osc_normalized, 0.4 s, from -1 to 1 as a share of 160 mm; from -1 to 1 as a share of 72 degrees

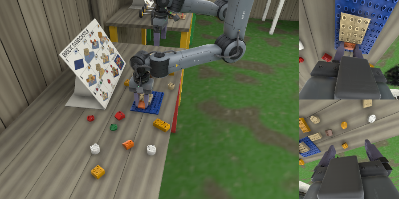R 390 38 169, 0 0 -100, 0 -100 0, 94. L 339 410 30, 0 0 -100, -99 -17 0, 31. Base. Camera 19 1117 660, 29 -73 -62, -93 -37 0

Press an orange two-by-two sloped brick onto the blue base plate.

[0.000, 0.000, 0.000, 0.000, 0.000, 0.000, -1.00, -0.002, -0.003, -0.036, 0.000, 0.000, 0.000, 0.99, 0.000, 0.000, 0.000]
